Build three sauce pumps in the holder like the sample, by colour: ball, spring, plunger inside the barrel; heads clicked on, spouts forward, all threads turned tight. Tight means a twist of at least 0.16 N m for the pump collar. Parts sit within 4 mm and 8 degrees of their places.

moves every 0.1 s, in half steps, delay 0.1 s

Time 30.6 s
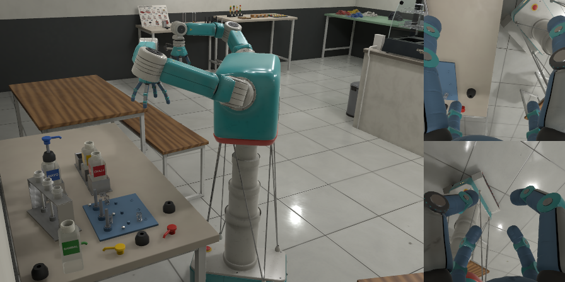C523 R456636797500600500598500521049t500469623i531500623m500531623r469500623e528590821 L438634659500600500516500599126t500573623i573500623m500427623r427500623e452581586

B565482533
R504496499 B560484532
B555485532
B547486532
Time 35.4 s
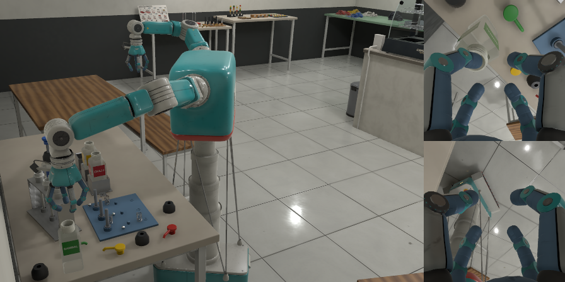C523 R405636798500600500596500529049t500469623i531500623m500531623r469500623e471590828 L403663503500600501443500582036t500526621i524500621m500476621r476500621e463594542

L500508492
hold
L502498500
hold
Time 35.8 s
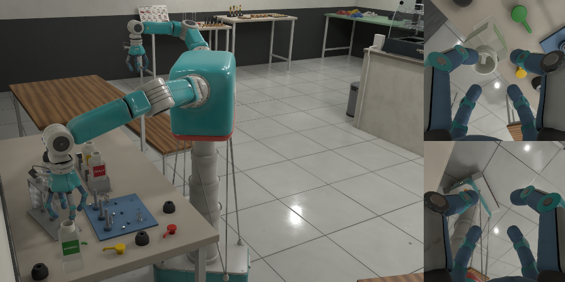C523 R405636798500600500596500529049t500469623i531500623m500531623r469500623e471590828 L403665501500600500443500582049t500531623i531500623m500469623r469500623e461595542

L502498498
L502506490
L501514484
L499526484
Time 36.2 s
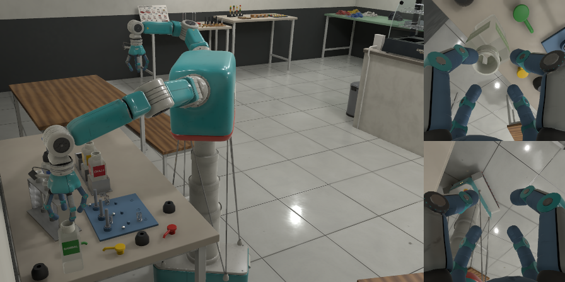C523 R405636798500600500596500529049t500469623i531500623m500531623r469500623e471590828 L403666500500600500443500582049t500531623i532500623m500468623r468500623e460596542

L500536488t500497500i496500500m500504500r504500500
L501534494t500496500i495500500m500505500r505500500
L502526498t500496500i495500500m500505500r505500500
L502514498500500500500t500496501i495500500m500505500r505500500
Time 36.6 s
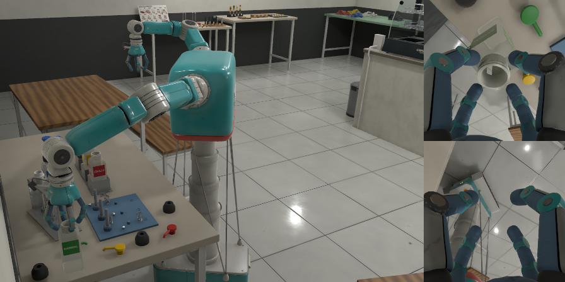C523 R405636798500600500596500529049t500469623i531500623m500531623r469500623e471590828 L403674498500600500443500582043t500528623i528500623m500472623r472500623e457599543

Lt500496501i495500500m500505500r505500500
Lt500496500i495500500m500505500r505500500
Lt500494500i495500500m500505500r505500500
Lt500494500i495500500m500505500r505500500
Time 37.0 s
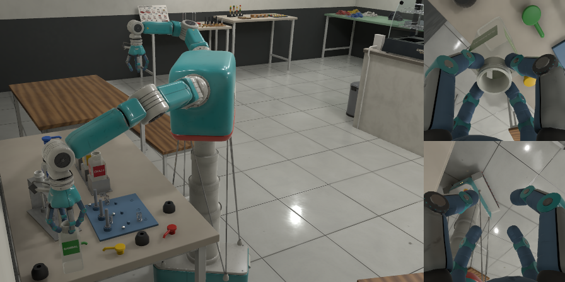C523 R405636798500600500596500529049t500469623i531500623m500531623r469500623e471590828 L403675498500600500443500582034t500524623i523500623m500477623r477500623e456600543

Lt500497500i499500500m500503500r501500500
Lt500495497i492500496m500509496r508500496
Lt500490494i484500492m500516492r516500492
L500496500t500486493i479500489m500521489r521500489
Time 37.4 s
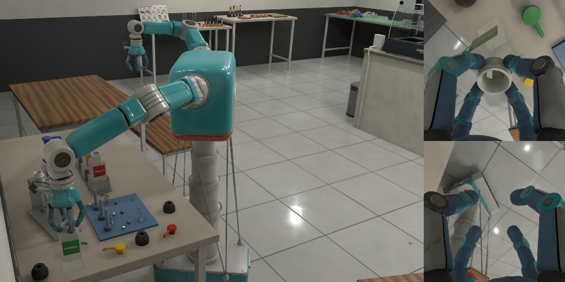C523 R405636798500600500596500529049t500469623i531500623m500531623r469500623e471590828 L403675498500600500443500582030t500522623i522500623m500479623r478500623e456600543

L500486500i480500490r520500490
L502470502r519500491
L502454513i481500491
L501442525
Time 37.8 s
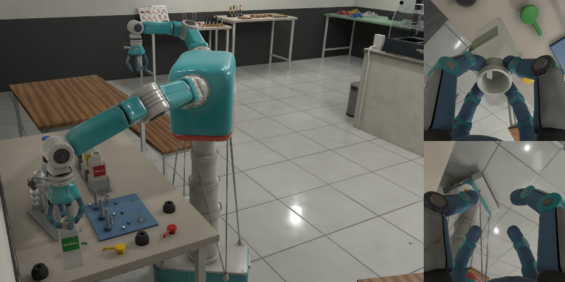C523 R405636798500600500596500529049t500469623i531500623m500531623r469500623e471590828 L403671498500600500442500582028t500521623i521500623m500479623r479500623e457599543

L499434549
L499432569502498500500
L500428582
L500428584500498500500
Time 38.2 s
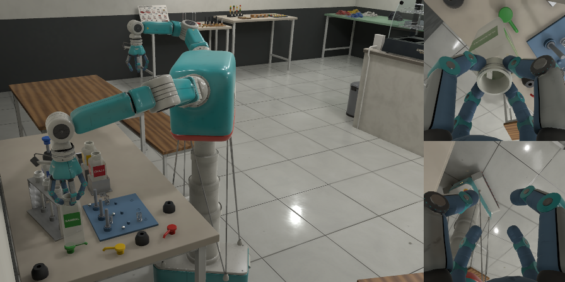C523 R405636798500600500596500529049t500469623i531500623m500531623r469500623e471590828 L403657510500600500442500581028t500521623i521500623m500479623r479500623e465592542

L500428584500498498500
L497428585
L496440593502498500500
L494456601
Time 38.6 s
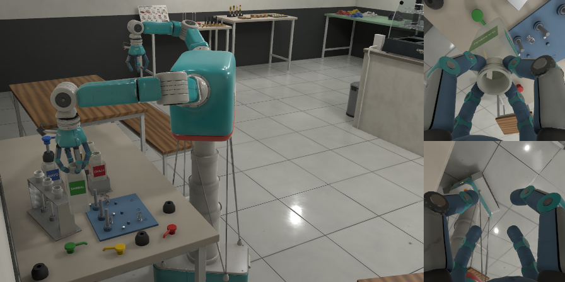C523 R405636798500600500596500529049t500469623i531500623m500531623r469500623e471590828 L402642529500600500441500581028t500521623i521500623m500479623r479500623e473588542

L490470604500498500500
L485480607
L483486609502498500500
L482486611502496500500
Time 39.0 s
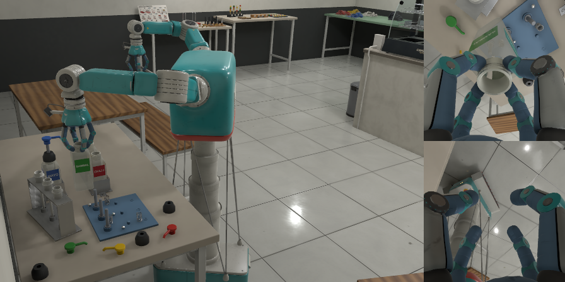C523 R405636798500600500596500529049t500469623i531500623m500531623r469500623e471590828 L400637551500600499440501580028t500521623i521500623m500479623r479500623e473587543

L483486609
L483486609
L481486608502498500500e440494515
L479484608e433490521
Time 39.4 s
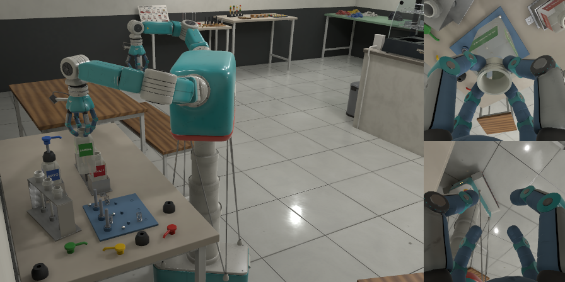C523 R405636798500600500596500529049t500469623i531500623m500531623r469500623e471590828 L397634572500600500439500579028t500521623i521500623m500479623r479500623e464587544

L477484608500498500500e425490528
L473488607500496500500
L469490608
L467492606502498500500
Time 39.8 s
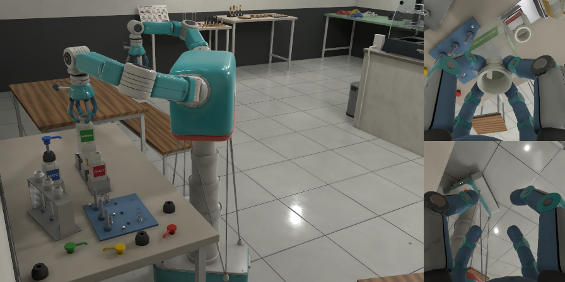C523 R405636798500600500596500529049t500469623i531500623m500531623r469500623e471590828 L391632599500600500437500578028t500521623i521500623m500479623r479500623e448585550

L467494606
L465494603500498500500e422492564
L463492603e427490571
L461490602500498502500e432490578
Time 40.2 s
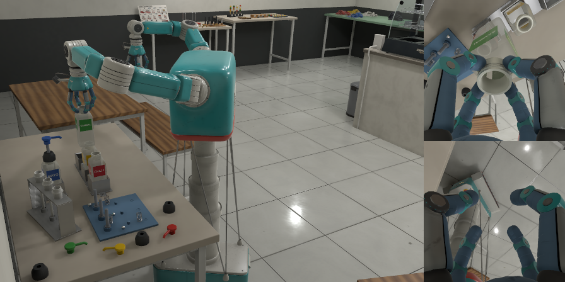C523 R405636798500600500596500529049t500469623i531500623m500531623r469500623e471590828 L384631621501600500436501577028t500521623i521500623m500479623r479500623e430584562

L460490602502496502500
L458494600
L459516594
L463542584500498500500
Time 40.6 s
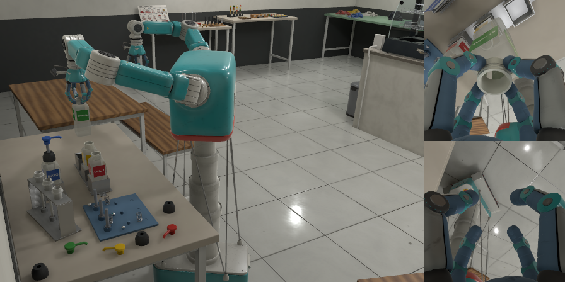C523 R405636798500600500596500529049t500469623i531500623m500531623r469500623e471590828 L375630644500600500435500576028t500521623i521500623m500479623r479500623e416583580

L468568571
L474582558
L482582541
L489572526
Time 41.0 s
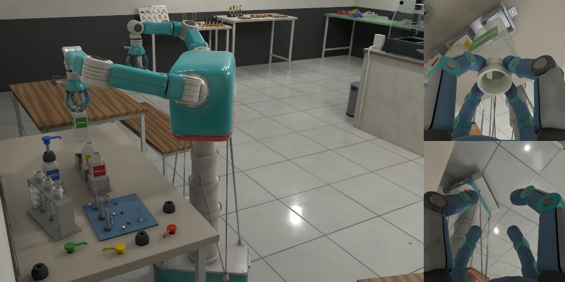C523 R405636798500600500596500529049t500469623i531500623m500531623r469500623e471590828 L368646659501600500434501575028t500521623i521500623m500479623r479500623e407590595

L495554513
L499534504
L502516500
hold
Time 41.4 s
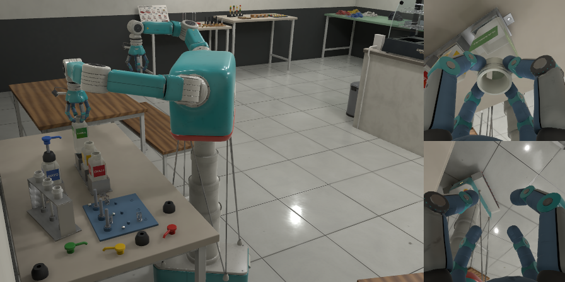C523 R405636798500600500596500529049t500469623i531500623m500531623r469500623e471590828 L367657661501600500434500575028t500521623i521500623m500479623r479500623e404597599

hold
hold
hold
L505502495
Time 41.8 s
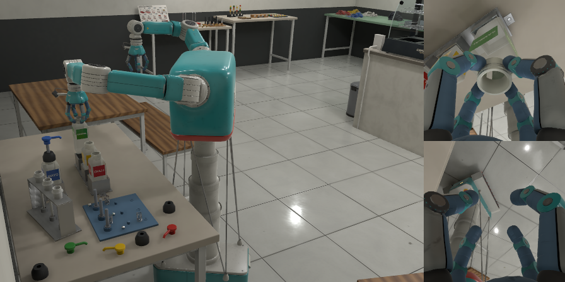C523 R405636798500600500596500529049t500469623i531500623m500531623r469500623e471590828 L367657661501600500434500575028t500521623i521500623m500479623r479500623e404597599

L510510492500498500500
L512516490
L512518492
L507518495
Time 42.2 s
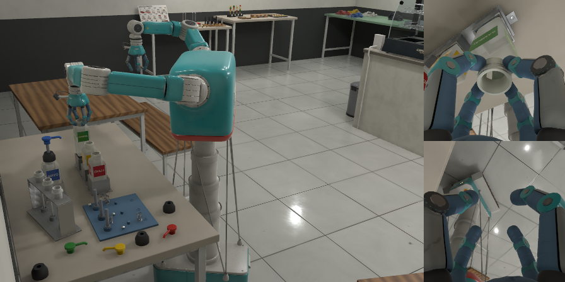C523 R405636798500600500596500529049t500469623i531500623m500531623r469500623e471590828 L369660660501600501433500575028t500521623i521500623m500479623r479500623e405598597

L502514498
L502508500
hold
hold
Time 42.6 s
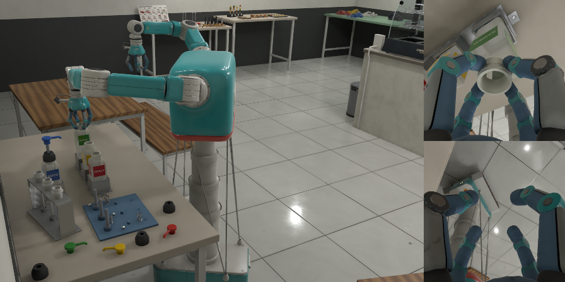C523 R405636798500600500596500529049t500469623i531500623m500531623r469500623e471590828 L369663659501600500433500575028t500521623i521500623m500479623r479500623e405600596

hold
L500508500
L500520500
L502536498
L502542498e498518502
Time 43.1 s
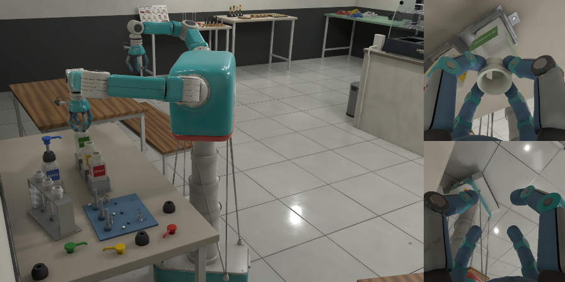C523 R405636798500600500596500529049t500469623i531500623m500531623r469500623e471590828 L369666659501600501433500575028t500521623i521500623m500479623r479500623e404601597

L502536500e497514506
L502522500
L502510498
hold
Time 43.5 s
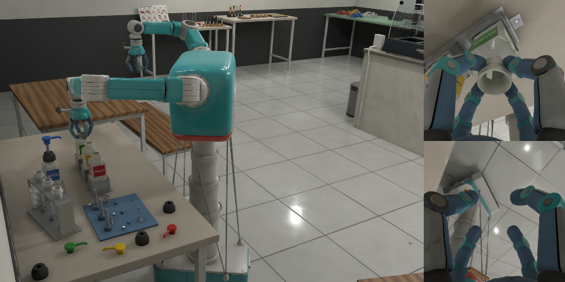C523 R405636798500600500596500529049t500469623i531500623m500531623r469500623e471590828 L369674659501600501433500575028t500521623i521500623m500479623r479500623e404605597

hold
L502498500
Lt500490495i486500494m500515493r514500494
Lt500496498i495500498m500505498r505500498
L502498500500502500500t500501500i501500500m500499500r499500500
Lt500502500i502500500m500498500r498500500
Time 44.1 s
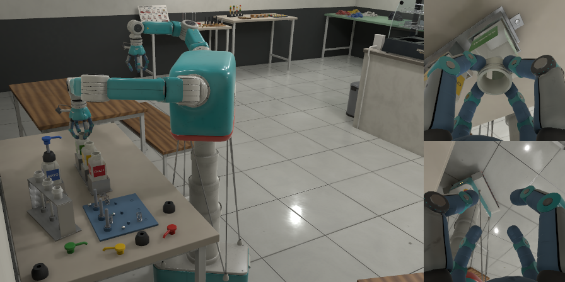C523 R405636798500600500596500529049t500469623i531500623m500531623r469500623e471590828 L369674659501600501433500575030t500522623i522500623m500479623r479500623e404605597

L500496500500498502500t500503500i503500500m500497500r497500500
L500486498t500504500i504500500m500496500r496500500
L502472498t500505500i505500500m500494500r495500500
L501450496
